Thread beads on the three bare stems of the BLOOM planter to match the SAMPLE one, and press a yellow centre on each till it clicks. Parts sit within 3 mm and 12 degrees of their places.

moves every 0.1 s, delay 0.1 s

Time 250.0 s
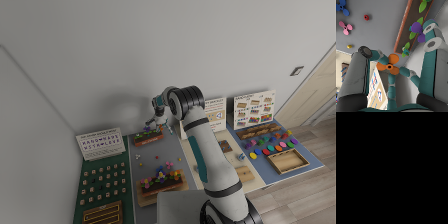C546 R487705411500600500535500594034t500476633i598468640m515521633r485521633l401468640e518581337

R503531516500516500500
R502530507501512500500
R501519501501507500500
R501507498501503500500
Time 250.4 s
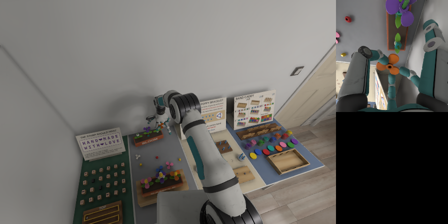C547 R489717417500600499554500584034t500476633i598468640m515521633r485521633l401468640e517593341

hold
hold
hold
hold
R490500503
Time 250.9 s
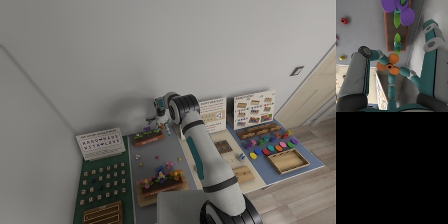C546 R488718417500600500555500583034t500476633i598468640m515521633r485521633l401468640e517593341

R480501506
R481502505
R488501503
R495502501
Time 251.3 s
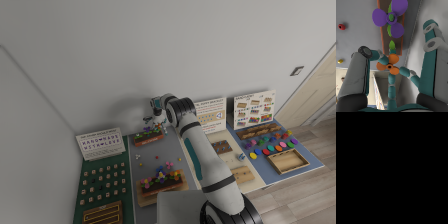C546 R481719420500600500555500583034t500476633i598468640m515521633r485521633l401468640e514598342

R499505500
R501508499
R501507499
R501504499
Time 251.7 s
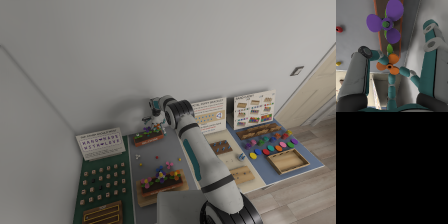C546 R480722420500600500555500583034t500476633i598468640m515521633r485521633l401468640e513601342

hold
hold
hold
R501502499
R501505499
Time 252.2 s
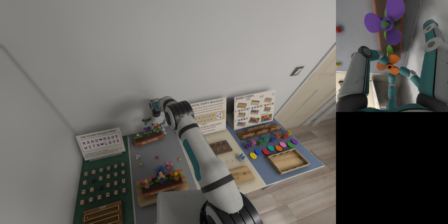C546 R480723420500600500555500583034t500476633i598468640m515521633r485521633l401468640e513602342

R501507499
R501506499
R501504499
hold
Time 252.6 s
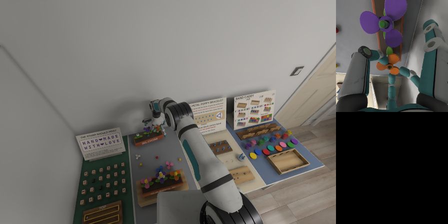C546 R480726420500600500555500583034t500476633i598468640m515521633r485521633l401468640e513605343

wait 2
R501499499t500502498i501500500m498498498r502498498
Rt500498499i507498496m500501499r500500499l494498496
Rt500494499i511497493m502504499r498503499l488496491
R501498499t500494500i512496490m503505500r497504500l488496491
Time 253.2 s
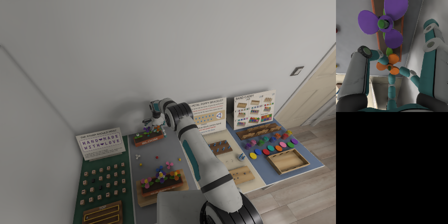C546 R480726420500600500555500583035t500475633i600467639m516521633r484521633l400467640e513605343

Rt500494500r497505500l491497492
Rt500497500r498503500
Rt500499500
Rl496499497
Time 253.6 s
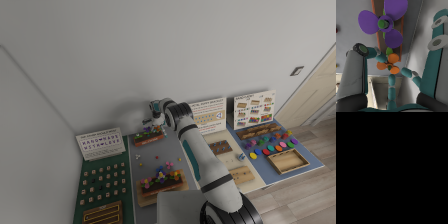C546 R480726420500600500555500583047t500468632i612464630m518525633r481526633l390464631e513604343

R501497499
R501488499l498499498
R503478497l499500499
R510470489
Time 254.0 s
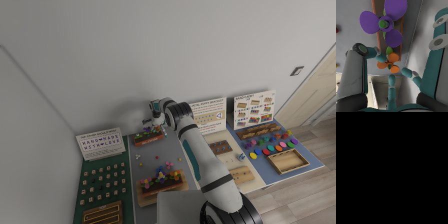C547 R480723420500600500555500583047t500468632i612463629m518526633r481526632l387463629e513600342

R518467481
R526474472
R532486466
R535495463499499499500
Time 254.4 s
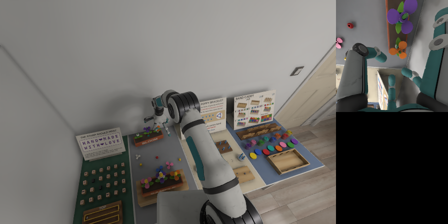C546 R487712413500600501555499584047t500468632i612463629m518526633r481526632l387463629e517585338

R534500463498497497500
R534503464498495494500
R534506464498493492500
R533508463498493492500
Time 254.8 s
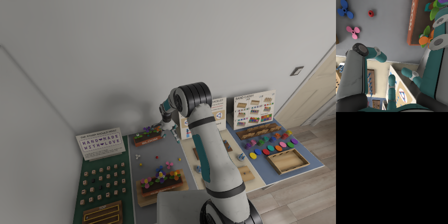C546 R502712397504600499551498586047t500468632i612463629m518526633r481526632l387463629e522573333

R532510464498493492500
R532513464499493492500
R532515465499493492500
R531518466499493492500
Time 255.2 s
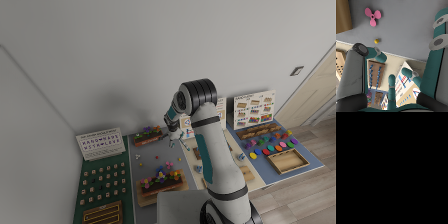C546 R517717381516599499541495591047t500468632i612463629m518526633r481526632l387463629e524568331

R530522467499493492500
R527527469500493492500
R523530474500493492500
R514529483500495494500
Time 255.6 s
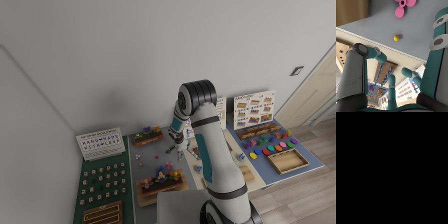C546 R531729366529596500528491595047t500468632i612463629m518526633r481526632l387463629e523574334

R507524492501497496500
R502513497
R501503499500499500500
hold
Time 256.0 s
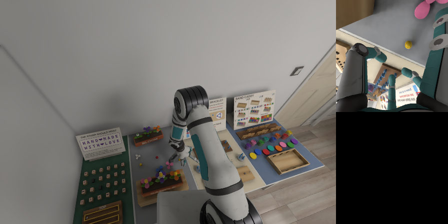C546 R534737363534594502524489596047t500468632i612463629m518526633r481526632l387463629e521580337

hold
hold
R500505500
R499511500
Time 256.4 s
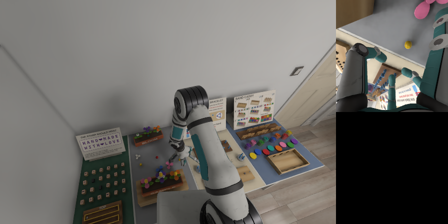C546 R534738363534594502524490597047t500468632i612463629m518526633r481526632l387463629e521580338

R499512499
R500510499
R501507499
R501504499
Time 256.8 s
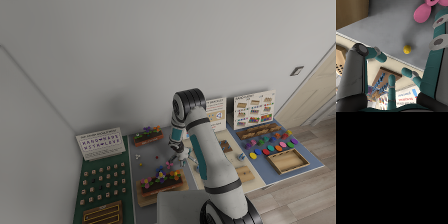C546 R533743363534594502524490597047t500468632i612463629m518526633r481526632l387463629e520585339

R497501499
R494500499
R492499498
R493499497
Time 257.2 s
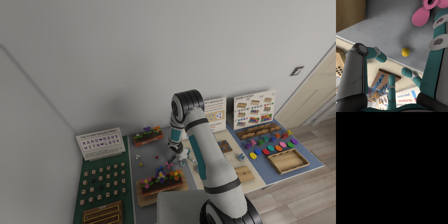C546 R531744363534594502524490597047t500468632i612463629m518526633r481526632l387463629e518586339

R493499496
R493499494
R494499493
R496499493
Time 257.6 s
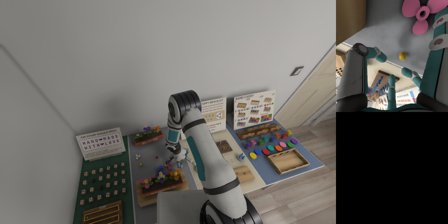C546 R528744361534594502523490597047t500468632i612463629m518526633r481526632l387463629e515585338

R499498496
R501496500
R502487501
R502479501
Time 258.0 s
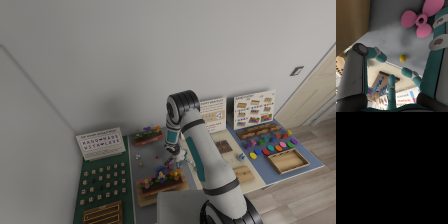C546 R527742360534594502524490597047t500468632i612463629m518526633r481526632l387463629e516583337

R502483500
hold
hold
hold
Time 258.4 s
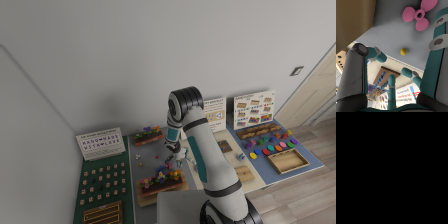C546 R527737361534594502524490597047t500468632i612463629m518526633r481526632l387463629e516579335

hold
hold
R492500498500500503500
R483502497500500507500
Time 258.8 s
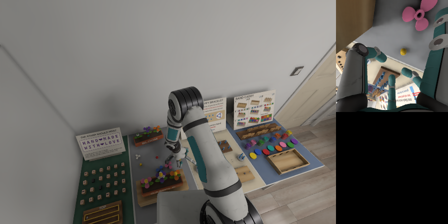C546 R526737360532595502524490597047t500468632i612463629m518526633r481526632l387463629e516579335

R474504495500499510500
R467506492499498513500
R467508492498498514500
R470509493499498514500
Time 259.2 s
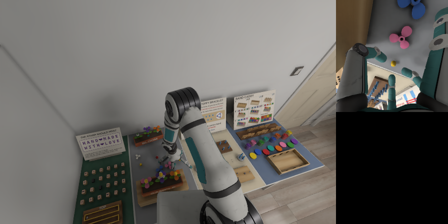C546 R512740358515599501523496597047t500468632i612463629m518526633r481526632l387463629e513580334

R477511495499499512500
R487513496499499510500
R495512498500499507500
R500506499
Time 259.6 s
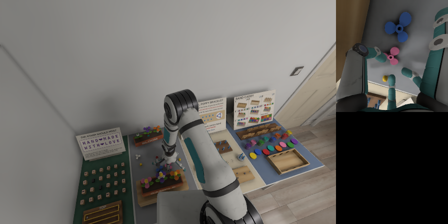C546 R504746357501600500522500598047t500468632i612463629m518526633r481526632l387463629e513583336

hold
R500499499500500501500
hold
hold
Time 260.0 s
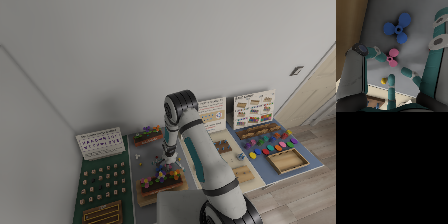C546 R504746356500600500522500598047t500468632i612463629m518526633r481526632l387463629e513584336

R500502498500501500500
R499506497500502500500
R499510498
R500513499
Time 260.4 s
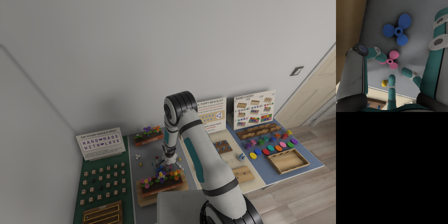C546 R503748356500600500523500597047t500468632i612463629m518526633r481526632l387463629e513585337

R501511499
R501508499
hold
hold
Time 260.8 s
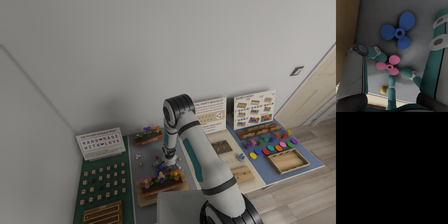C546 R503753356500600500523500597047t500468632i612463629m518526633r481526632l387463629e512590338

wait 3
Rt500503500m498497500r502497500
Rt500506500m496494500r504494500
Rt500509500m494492500r506492500
Rt500508500m497496500r503496500
Rt500501500m500500499r501500500
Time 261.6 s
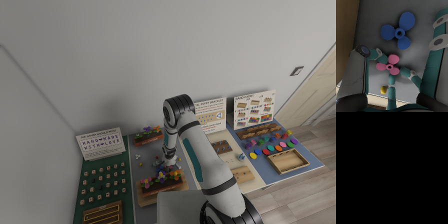C546 R503753356500600500523500597035t500474633i612463629m515521633r484521633l387463629e512590338

Rt500502498i498501502m499498498r502499498l503501502
Ri496501503m498497497r502498497l506502505
Rt500503498i495502504m498497498r502497498l506502505
R500494499500499500500i495502504l505501504
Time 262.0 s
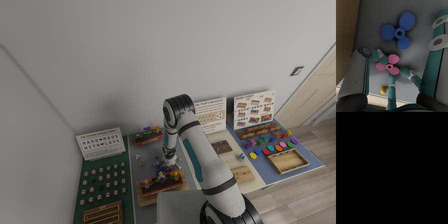C546 R503753356500600500523500597035t500475633i610464631m515520632r485521632l391465632e512590338

R500483500500497500500m498498499l505501504
R497474503500493500500i497501503l505502504
R491470506500487500500i497501503l505502504
R485470510500483500500i496501503l505502504
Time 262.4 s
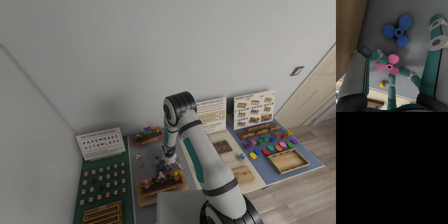C546 R502745357500600500515500599035t500475632i606466635m515520632r485521632l397466637e512582335

R482472514500482500500i494502504l505502503
R479474516500482500500i494502504
R478476517500482500500
R477477517500482500500
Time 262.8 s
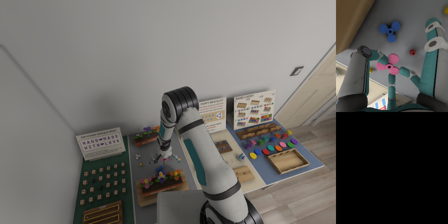C546 R494734363500600500491500600035t500475632i600467638m515520632r485521632l402468640e511576331

R476479518500481500500
R475480519500482500500
R475481518500482500500
R475481518500482501500
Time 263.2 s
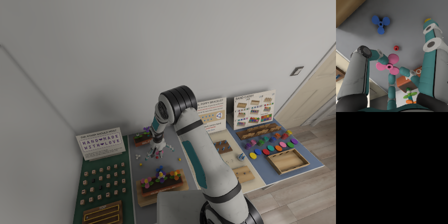C546 R482724372500600500460500592035t500475632i598468640m515520632r485521632l402469640e508573327

R475482519500482501500
R474483519500482500500
R474484519500482500500
R474484519500482500500
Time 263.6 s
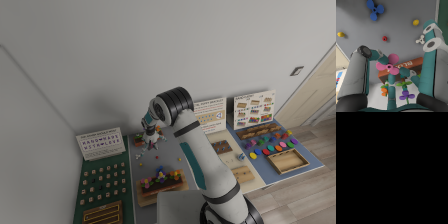C546 R470717380500600500436500577035t500475632i598468640m515520632r485521632l402469640e505575326

R474485519500482500500
R473486520500482501500
R473487521500482501500
R473488520501482500500
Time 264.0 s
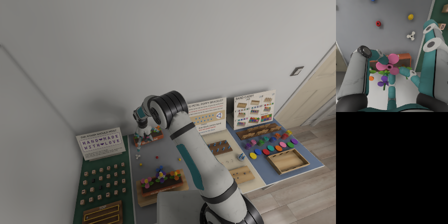C546 R458711390500600499417500556035t500475632i598468640m515520632r485521632l402469640e502581328

R473489520501482500500
R472491520500482501500
R472494521500482501500
R477500517501484500500
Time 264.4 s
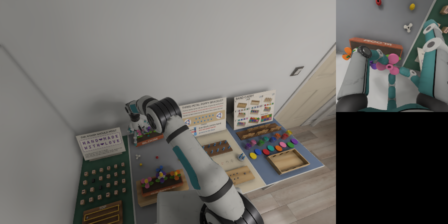C546 R445707399500600499405500530035t500475632i598468640m515520632r485521632l402469640e497592330

R485507510501488500500
R493508505500492501500
hold
R501500499
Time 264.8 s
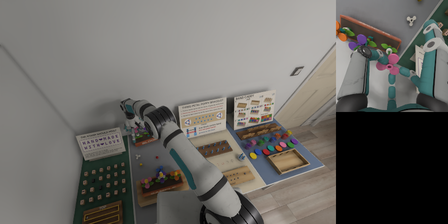C546 R439709403500600499401500514035t500475632i598468640m515520632r485521632l402469640e495600331

hold
hold
hold
R504512500
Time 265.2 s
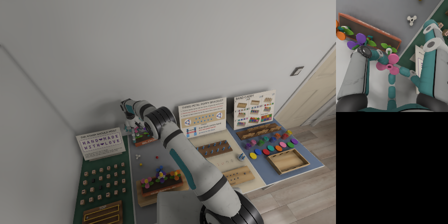C546 R439710403500600500401500514035t500475632i598468640m515520632r485521632l402469640e495600331

R506525500
R504522499
R501511499501500500500
R501507498
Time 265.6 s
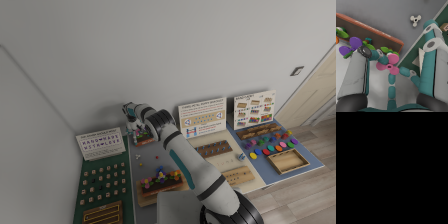C546 R440718404500600500401500515035t500475632i598468640m515520632r485521632l402469640e495605332

R502506499
R502504499
R501501499
hold
